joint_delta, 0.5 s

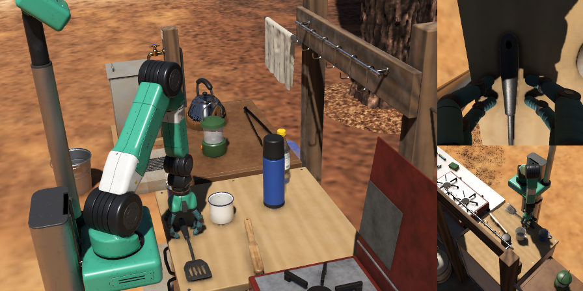R joints -50 41 137 -3 2 53, 273 255 15, 0 0 -100, 100 1 0, 45, tips 18 -31 146, 18 30 147, -18 30 147, -18 -31 146. Torso joints 907. Camera 89 -1239 1072, 18 88 -45, 97 -23 -5

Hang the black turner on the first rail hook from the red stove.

R498500498503502504484t500508500i500491500m500491500r500509500
